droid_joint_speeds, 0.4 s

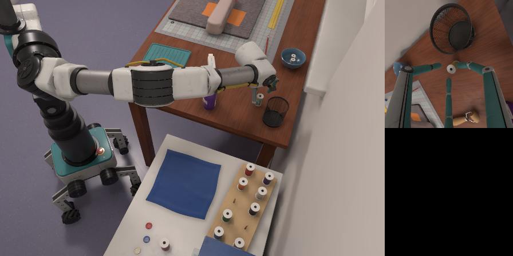R joints -54 136 35 66 -51 45 19, 787 -353 51, 41 11 -91, -89 28 -36, 46, tips 0 -29 200, 25 15 200, -25 14 200. Torso joints 244. Base. Camera 221 -937 971, 23 50 -84, 91 -41 1

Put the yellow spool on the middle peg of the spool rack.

[-0.08, 0.01, -0.02, -0.01, 0.02, -0.09, -0.02, 0.74, 0.000, 0.000, 0.000, 0.000, 0.000, 0.000, 0.000, 0.000, 0.000, 0.000, 0.000, 0.000, 0.000]
